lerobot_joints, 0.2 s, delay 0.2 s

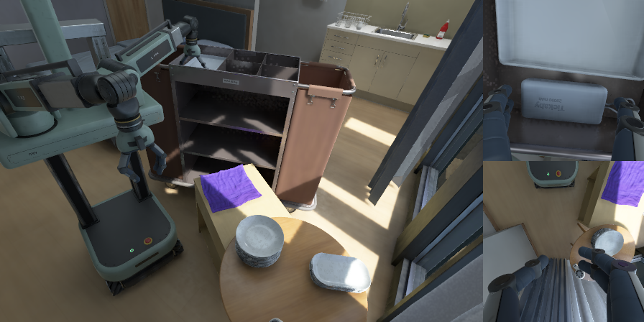R joints -21 107 159 0 -101 -69, 590 40 1113, 9 4 -99, 0 100 4, 45, tips 0 -32 145, 12 30 147, -12 30 147. L joints 106 107 45 -3 -104 113, -88 607 1080, -6 4 -100, 76 65 -2, 126, tips 0 84 140, 12 -83 142, -12 -83 142. Torso joints 680. Camera 1126 -104 1594, -56 52 -64, 65 76 6
{"right_j1.pos": -21.0, "right_j2.pos": 106.7, "right_j3.pos": 158.7, "right_j4.pos": 0.2, "right_j5.pos": -100.9, "right_j6.pos": -68.9, "right_grip.pos": 35, "right_thumb_x.pos": 0.0, "right_thumb_y.pos": -31.6, "right_thumb_z.pos": 145.5, "right_index_x.pos": 11.5, "right_index_y.pos": 30.4, "right_index_z.pos": 146.7, "right_middle_x.pos": -11.5, "right_middle_y.pos": 30.0, "right_middle_z.pos": 146.7, "left_j1.pos": 106.0, "left_j2.pos": 106.9, "left_j3.pos": 44.9, "left_j4.pos": -2.8, "left_j5.pos": -103.9, "left_j6.pos": 113.4, "left_grip.pos": 100, "left_thumb_x.pos": 0.0, "left_thumb_y.pos": 84.5, "left_thumb_z.pos": 140.4, "left_index_x.pos": 11.5, "left_index_y.pos": -83.3, "left_index_z.pos": 142.3, "left_middle_x.pos": -11.5, "left_middle_y.pos": -83.3, "left_middle_z.pos": 142.4, "t1.pos": 679.7}

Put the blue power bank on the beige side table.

{"right_j1.pos": -21.0, "right_j2.pos": 106.7, "right_j3.pos": 158.8, "right_j4.pos": 0.2, "right_j5.pos": -100.9, "right_j6.pos": -68.9, "right_grip.pos": 35, "right_thumb_x.pos": 0.0, "right_thumb_y.pos": -31.7, "right_thumb_z.pos": 145.9, "right_index_x.pos": 11.5, "right_index_y.pos": 30.7, "right_index_z.pos": 146.7, "right_middle_x.pos": -11.5, "right_middle_y.pos": 29.8, "right_middle_z.pos": 146.8, "left_j1.pos": 106.0, "left_j2.pos": 105.8, "left_j3.pos": 42.2, "left_j4.pos": -2.7, "left_j5.pos": -102.8, "left_j6.pos": 113.5, "left_grip.pos": 100, "left_thumb_x.pos": 0.0, "left_thumb_y.pos": 84.4, "left_thumb_z.pos": 140.5, "left_index_x.pos": 11.5, "left_index_y.pos": -83.1, "left_index_z.pos": 142.4, "left_middle_x.pos": -11.5, "left_middle_y.pos": -83.1, "left_middle_z.pos": 142.5, "t1.pos": 679.7}
